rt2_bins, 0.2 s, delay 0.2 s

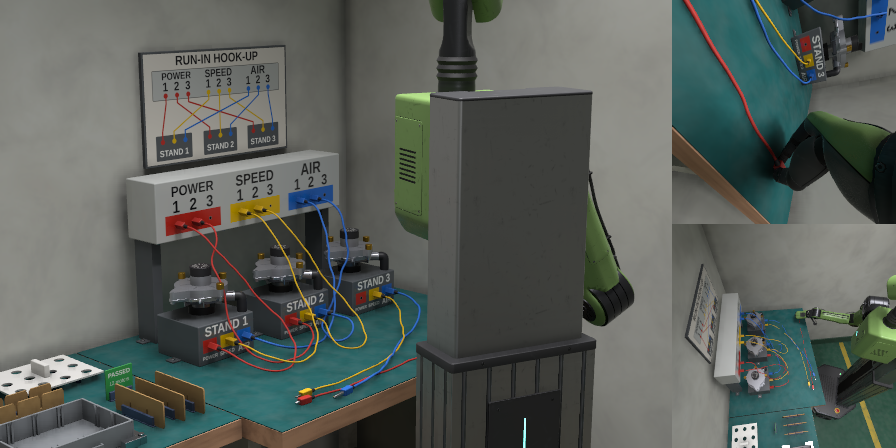R 481 -378 15, 23 -59 -77, 93 36 0, 0, tips 15 34 124, 17 56 125, 7 43 71, -10 41 63. Base. Camera -1448 896 733, 89 -40 -21, -41 -91 -1

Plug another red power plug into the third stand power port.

0 127 129 134 128 128 128 254 128 127 128 128 128 128 128 128 127 128 128 126 128 128 128
